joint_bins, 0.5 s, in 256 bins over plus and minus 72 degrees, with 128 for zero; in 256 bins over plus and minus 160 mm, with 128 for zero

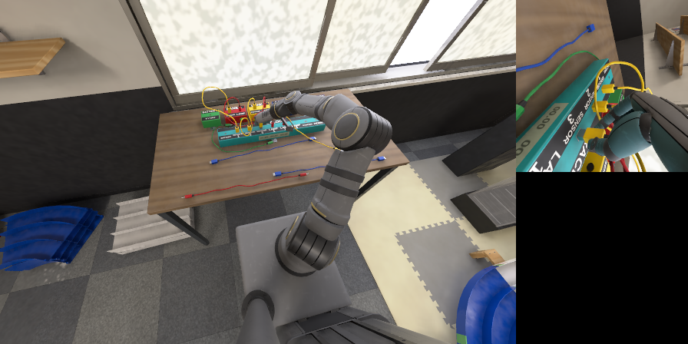R joints 45 43 43 90 26 37 -128, 597 0 73, 51 -3 -86, 11 99 3, 3, tips 11 29 104, 13 51 105, 5 38 53. Torso joints 467. Base. Camera 7 144 625, 52 -11 -85, -21 -98 0

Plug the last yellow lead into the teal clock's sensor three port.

129 131 128 129 129 126 126 0 128 128 128 128 128 128 128 128 128 128 128 128 128
